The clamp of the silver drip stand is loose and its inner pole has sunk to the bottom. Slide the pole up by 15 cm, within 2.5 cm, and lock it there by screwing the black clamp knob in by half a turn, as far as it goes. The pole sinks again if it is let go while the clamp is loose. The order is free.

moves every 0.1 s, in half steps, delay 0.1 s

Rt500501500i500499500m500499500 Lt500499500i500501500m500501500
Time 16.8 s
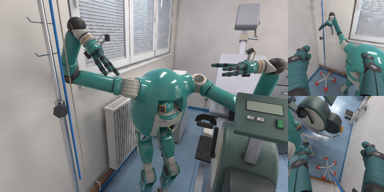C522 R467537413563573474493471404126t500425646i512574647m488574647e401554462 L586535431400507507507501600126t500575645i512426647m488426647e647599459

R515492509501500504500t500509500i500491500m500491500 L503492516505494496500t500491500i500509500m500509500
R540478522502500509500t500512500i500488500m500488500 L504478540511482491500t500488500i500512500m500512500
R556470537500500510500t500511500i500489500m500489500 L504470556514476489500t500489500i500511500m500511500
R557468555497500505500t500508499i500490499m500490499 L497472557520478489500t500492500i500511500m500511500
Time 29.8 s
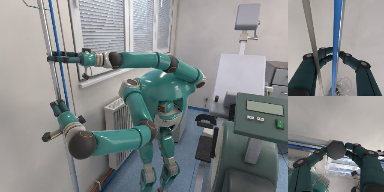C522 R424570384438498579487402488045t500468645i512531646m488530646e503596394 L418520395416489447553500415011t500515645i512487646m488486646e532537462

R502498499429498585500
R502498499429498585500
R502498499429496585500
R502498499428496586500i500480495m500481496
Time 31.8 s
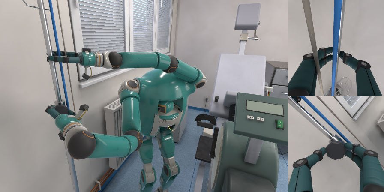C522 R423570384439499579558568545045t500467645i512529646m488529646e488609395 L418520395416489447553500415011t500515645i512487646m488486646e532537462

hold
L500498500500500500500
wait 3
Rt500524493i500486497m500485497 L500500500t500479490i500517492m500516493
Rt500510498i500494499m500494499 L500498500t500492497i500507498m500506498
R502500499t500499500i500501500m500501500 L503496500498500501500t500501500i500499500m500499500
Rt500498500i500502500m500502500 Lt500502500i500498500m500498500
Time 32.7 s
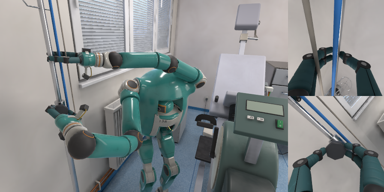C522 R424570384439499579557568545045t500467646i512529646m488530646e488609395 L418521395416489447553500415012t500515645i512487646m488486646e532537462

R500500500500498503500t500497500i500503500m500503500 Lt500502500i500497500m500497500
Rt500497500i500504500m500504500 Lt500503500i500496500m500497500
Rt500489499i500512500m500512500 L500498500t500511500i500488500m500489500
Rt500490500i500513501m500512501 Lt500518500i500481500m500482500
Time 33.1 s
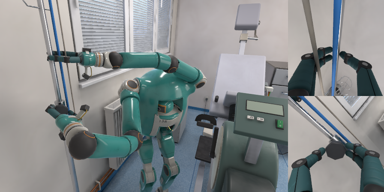C522 R424570384438499579556569545052t500463646i512532646m488533646e489609395 L419520395416488447553500415018t500519646i512483647m488483647e533537462

R500500500 Lt500524500i500476500m500476500
Rm500505500 Lt500519500i500480500m500480500
hold
hold
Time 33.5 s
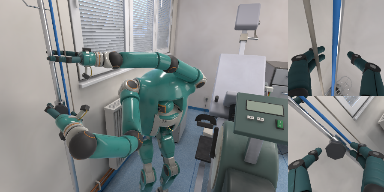C522 R424570384438499578556569546073t500454646i512545647m488544647e489610395 L419520395416488447553500415064t500541646i512460647m488461647e533537462

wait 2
Lm500499500
hold
R502500499
R505500496 L503500503
R505500493500498500500 L505502506
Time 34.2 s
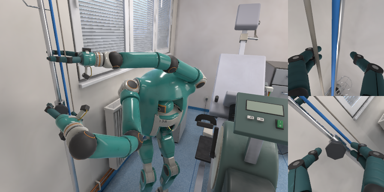C522 R424570384438499578556569546074t500454646i512545647m488546647e489610395 L419520395416488447553500415074t500546646i512455647m488455647e533537462

R510498490500494500500 L508502507
R514498486500492500500 L509502511
R521500481500488500500 L513500516
R527502479500484500500 L513502520
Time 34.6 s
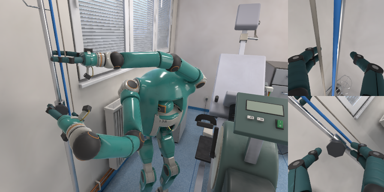C522 R426570382435499576554569547074t500454646i512545647m488546647e490609395 L420520397416488447553500415074t500546646i512455647m488455647e536534460

R533500481500478500500 L516504523
R537498483500474500500 L520506525e538484480
R544500488500474500500 L527510524e546492471
R548500492500472500500 L533512525e549494468
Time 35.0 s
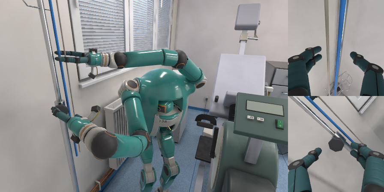C522 R432570377424499565546569555074t500454646i512545647m488546647e498611398 L424521401416488447553500415074t500546646i512455647m488455647e544530457

R549500497500472500500 L541516529e556492471
R548500502500476500500 L547516534
R544502503500480500500 L552520536
R537498504500484500500 L552520536
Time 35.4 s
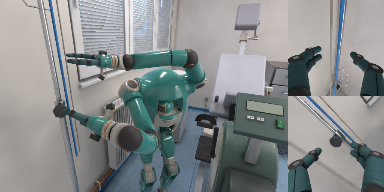C522 R442570376413499549535569563074t500454646i512545647m488546647e509615405 L432525407416488447553500415074t500546646i512455647m488455647e555528450

R527500504500488500500 L544520529
R518500503500490500500 L535514521
R510500502 L520508512
hold
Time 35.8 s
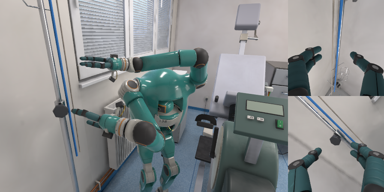C522 R448570376408499540528569566074t500454646i512545647m488546647e515618410 L442528414416488447553500415074t500546646i512455647m488455647e566526447

L498502501
hold
hold
hold
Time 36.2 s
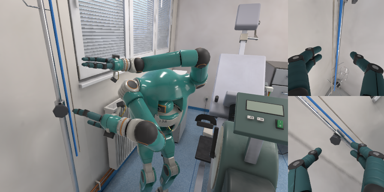C522 R449570376408499539528569567074t500454646i512545647m488546647e516618410 L443529414416488447553500415074t500546646i512455647m488455647e567526447

hold
hold
hold
hold
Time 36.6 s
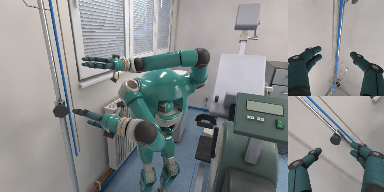C522 R449570376408499539528569567074t500454646i512545647m488546647e516618410 L443529414416488447553500415074t500546646i512455647m488455647e566526447

hold
hold
hold
hold
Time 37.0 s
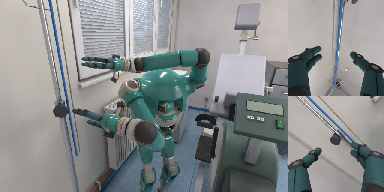C522 R449570376408499539528569567074t500454646i512545647m488546647e516618410 L443529414416488447553500415074t500546646i512455647m488455647e566526447

done
